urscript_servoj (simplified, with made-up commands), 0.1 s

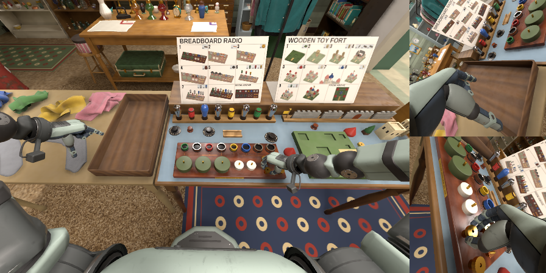R joints 141 44 -8 130 -10 11 -78, 394 -251 814, -1 1 -100, 80 61 0, 17, tips 12 25 104, 20 55 105, 5 54 105, -8 35 48. L joints 150 11 -58 116 -62 -18 -54, 402 386 976, 0 0 -100, -86 50 0, 61, tips 12 11 103, 13 -89 104, 5 -36 62, -9 -34 55. Torso joints 670. Base. Camera 125 1 1397, 59 1 -80, 2 -100 0
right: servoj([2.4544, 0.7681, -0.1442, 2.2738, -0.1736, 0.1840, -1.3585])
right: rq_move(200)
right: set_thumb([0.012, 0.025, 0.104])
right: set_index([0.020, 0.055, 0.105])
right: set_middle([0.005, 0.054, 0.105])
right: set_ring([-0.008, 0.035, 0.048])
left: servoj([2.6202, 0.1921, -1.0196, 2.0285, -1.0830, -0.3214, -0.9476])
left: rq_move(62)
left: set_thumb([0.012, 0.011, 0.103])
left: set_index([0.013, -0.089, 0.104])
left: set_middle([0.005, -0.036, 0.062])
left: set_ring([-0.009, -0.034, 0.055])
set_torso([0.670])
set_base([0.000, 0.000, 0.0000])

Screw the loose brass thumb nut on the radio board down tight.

right: servoj([2.4198, 0.6856, -0.0770, 2.3870, -0.0590, 0.5463, -0.9172])
right: rq_move(247)
right: set_thumb([0.015, 0.042, 0.099])
right: set_index([0.018, 0.046, 0.103])
right: set_middle([0.005, 0.047, 0.102])
right: set_ring([-0.008, 0.036, 0.047])
left: servoj([2.6192, 0.1928, -1.0190, 2.0272, -1.0828, -0.3210, -0.9471])
left: rq_move(61)
left: set_index([0.013, -0.090, 0.104])
set_base([0.000, 0.000, -0.0001])
